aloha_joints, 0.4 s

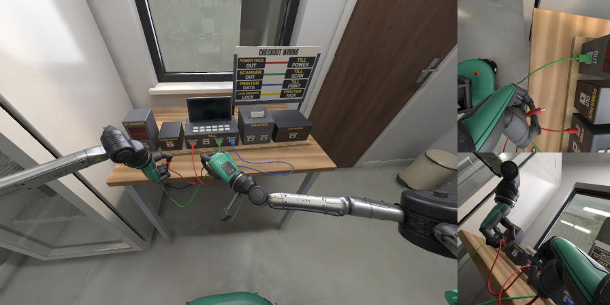R joints 61 45 -89 111 -58 -33 116, 521 34 885, 63 52 -58, 44 39 81, 0, tips 17 38 107, 19 51 109, 7 45 64, -10 43 56, -22 42 51. L joints 73 58 -76 111 -116 64 6, 556 158 870, 66 -58 -48, 23 -44 86, 1, tips 17 -34 106, 19 -56 108, 7 -45 63, -10 -43 56, -22 -42 51. Torso joints 227. Base. Head -6 34. Camera 151 -9 1283, 73 -8 -68, -10 -100 1
[1.276, 1.014, -1.330, 1.938, -2.033, 1.122, 0.109, 0.01, 0.017, -0.034, 0.106, 0.019, -0.056, 0.108, 0.007, -0.045, 0.063, -0.010, -0.043, 0.056, -0.022, -0.042, 0.051, 1.066, 0.786, -1.555, 1.943, -1.017, -0.582, 2.029, 0.00, 0.017, 0.038, 0.107, 0.019, 0.051, 0.109, 0.007, 0.045, 0.064, -0.010, 0.043, 0.056, -0.022, 0.042, 0.051, 0.227, 0.000, 0.000, 0.000, -0.100, 0.602]

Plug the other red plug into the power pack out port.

[1.324, 0.927, -1.382, 1.789, -2.145, 1.133, -0.158, 0.00, 0.018, -0.041, 0.103, 0.021, -0.049, 0.104, 0.007, -0.044, 0.063, -0.011, -0.043, 0.056, -0.022, -0.042, 0.051, 1.085, 0.766, -1.570, 1.898, -0.957, -0.508, 2.005, 0.00, 0.018, 0.045, 0.104, 0.020, 0.046, 0.105, 0.007, 0.045, 0.064, -0.011, 0.043, 0.056, -0.021, 0.042, 0.052, 0.227, 0.000, 0.000, 0.000, -0.101, 0.602]
